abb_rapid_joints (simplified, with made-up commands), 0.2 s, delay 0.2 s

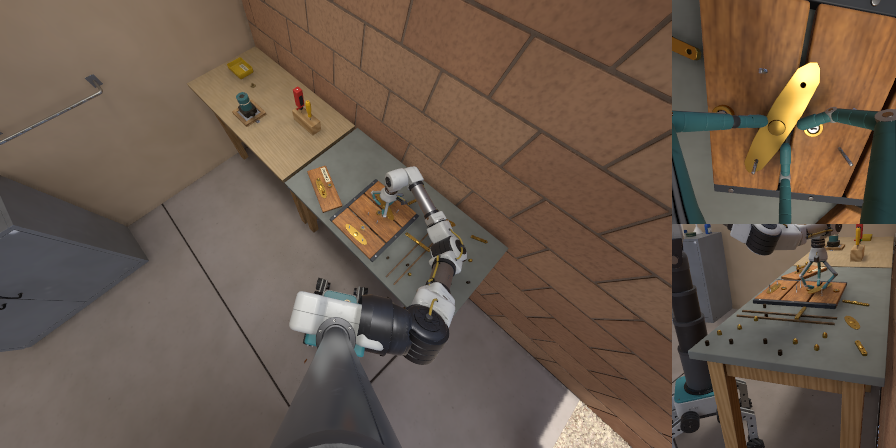R joints 53 27 -56 70 -126 91 89, 596 -133 10, 0 0 -100, -55 83 0, 40, tips 0 -30 167, 20 14 167, -20 14 167. Torso joints 465. Base. Camera 35 5 1124, 35 8 -93, 21 -98 0
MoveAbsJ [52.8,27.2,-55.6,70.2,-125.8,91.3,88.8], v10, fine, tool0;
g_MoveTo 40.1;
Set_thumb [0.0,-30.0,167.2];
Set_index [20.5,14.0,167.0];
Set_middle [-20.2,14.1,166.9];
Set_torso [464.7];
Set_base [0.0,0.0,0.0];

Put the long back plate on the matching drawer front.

MoveAbsJ [53.3,27.5,-55.4,71.1,-125.4,92.4,89.3], v30, fine, tool0;
g_MoveTo 24.7;
Set_thumb [0.0,-20.8,163.2];
Set_index [21.4,8.2,166.3];
Set_middle [-21.4,8.2,166.1];
Set_base [0.1,0.0,0.0];
